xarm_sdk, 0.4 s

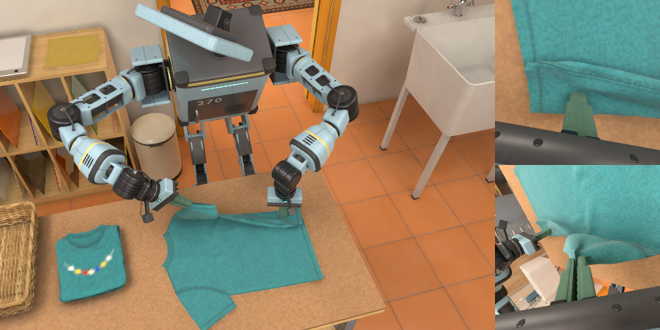R 525 -212 942, 2 73 -68, -16 -67 -73, 3. L 558 101 816, 0 0 -100, -31 -95 0, 0. Base. Camera 1370 -240 2048, -64 17 -75, 26 97 0
right.set_servo_cartesian([524.7, -211.5, 942.3, -133.0, 6.0, -7.4])
right.set_gripper_position(23)
left.set_servo_cartesian([558.2, 101.3, 816.4, -179.8, 0.0, -18.0])
left.set_gripper_position(0)
base.move(0.0, 0.0, 0.0)

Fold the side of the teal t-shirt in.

right.set_servo_cartesian([553.4, -214.0, 933.0, -135.2, 17.3, -16.2])
right.set_gripper_position(4)
left.set_servo_cartesian([557.7, 101.7, 814.6, -179.8, 0.1, -18.0])
